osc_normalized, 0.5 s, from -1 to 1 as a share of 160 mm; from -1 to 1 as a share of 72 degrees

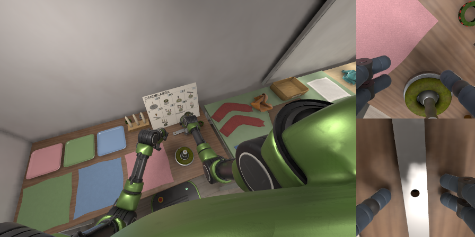R 535 -243 19, -4 0 -100, -100 -6 4, 55, tips 0 -37 145, 12 35 147, -12 35 147. L 425 -32 167, 0 0 -100, 61 -80 0, 55, tips 0 37 145, 12 -36 146, -12 -35 146. Base. Head -20 58. Camera 98 -24 969, 50 -18 -85, -34 -94 0

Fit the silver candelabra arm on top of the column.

[-0.001, 0.000, -0.010, 0.000, 0.000, 0.000, 0.29, 0.000, 0.034, -0.001, 0.000, -0.031, 0.000, 0.000, -0.030, 0.000, 0.000, 0.000, 0.000, 0.000, 0.000, 0.000, 0.12, 0.000, 0.000, 0.000, 0.000, 0.000, 0.000, 0.000, 0.000, 0.000, 0.000, 0.000, 0.000, 0.000, 0.000]
